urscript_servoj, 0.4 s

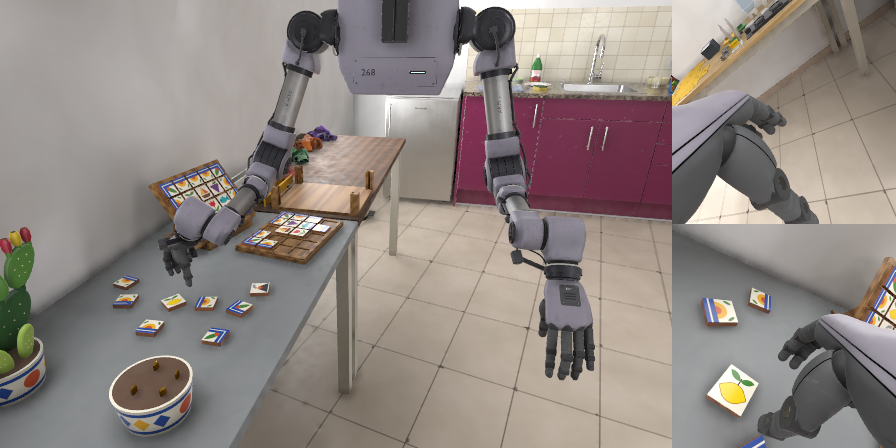R joints 6 18 74 -13 -100 120, 357 -510 69, 0 1 -100, -59 -81 -1, 65, tips 15 7 125, 24 87 125, 5 87 125, -11 40 66, -27 38 60. L joints 6 11 86 11 -55 -1, 518 346 84, 0 0 -100, -100 0 0, 96, tips 15 12 123, 26 -105 124, 5 -106 125, -16 -106 122, -40 -102 103. Torso joints 570. Base. Camera 1287 97 676, -89 -19 -41, -20 98 -2
servoj([0.1104, 0.3117, 1.2890, -0.2309, -1.7521, 2.1025]) # right
rq_move(82) # right
set_thumb([0.015, 0.007, 0.125]) # right
set_index([0.024, 0.087, 0.125]) # right
set_middle([0.005, 0.087, 0.125]) # right
set_ring([-0.011, 0.040, 0.066]) # right
set_little([-0.027, 0.038, 0.060]) # right
servoj([0.1007, 0.1915, 1.4995, 0.1983, -0.9541, -0.0148]) # left
rq_move(0) # left
set_thumb([0.015, 0.012, 0.123]) # left
set_index([0.026, -0.105, 0.124]) # left
set_middle([0.005, -0.106, 0.125]) # left
set_ring([-0.016, -0.106, 0.122]) # left
set_little([-0.040, -0.102, 0.103]) # left
set_torso([0.570])
set_base([0.000, 0.000, 0.0000])

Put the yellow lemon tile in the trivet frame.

servoj([0.2498, 0.3007, 1.0591, -0.2526, -1.6666, 2.1294]) # right
set_thumb([0.015, 0.006, 0.125]) # right
set_ring([-0.011, 0.040, 0.067]) # right
servoj([0.1001, 0.1923, 1.5000, 0.2007, -0.9552, -0.0150]) # left
set_base([0.000, 0.000, -0.0001])
